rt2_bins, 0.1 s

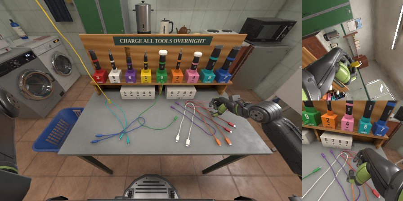R 456 -326 113, 17 43 -89, 96 -27 5, 17, tips 17 25 106, 17 69 107, 6 44 74, -10 40 66, -21 39 59. L 562 368 680, 22 -90 39, -97 -22 3, 6, tips 20 -32 108, 18 -60 109, 6 -46 60, -11 -44 54, -22 -43 49. Base. Head 0 46. Camera 102 0 556, 69 0 -72, 0 -100 0

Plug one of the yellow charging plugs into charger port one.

0 128 128 128 128 128 128 212 128 128 128 128 128 128 128 128 128 128 128 128 128 128 128 128 134 128 127 128 132 255 128 128 128 128 128 128 128 128 128 128 129 130 127 128 128 128 128 128 128 128
